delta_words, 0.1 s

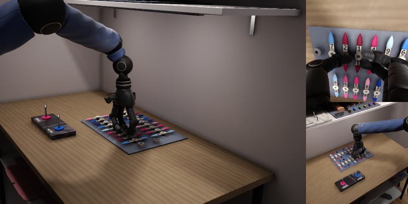R -94 507 1265, 5 100 -7, -59 9 81, 21, tips 0 -22 159, 15 21 160, -15 21 160. Base. Camera 534, 1 29 96, 100 -3 0

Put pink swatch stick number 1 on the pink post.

R down 5 tipaway 0 close 1t500500500i500500500m500500500 B500500500
